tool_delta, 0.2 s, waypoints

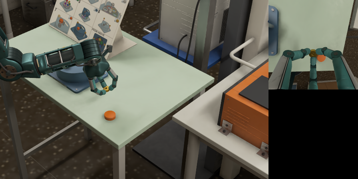R -92 1017 1320, 30 95 10, 41 -3 -91, 18, tips 0 -18 150, 15 9 150, -14 8 150. Base. Camera 1979, 1 61 79, 100 -1 0

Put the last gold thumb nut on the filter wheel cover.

R508450490503497482485t500518490i477487485m523487484 B500500500
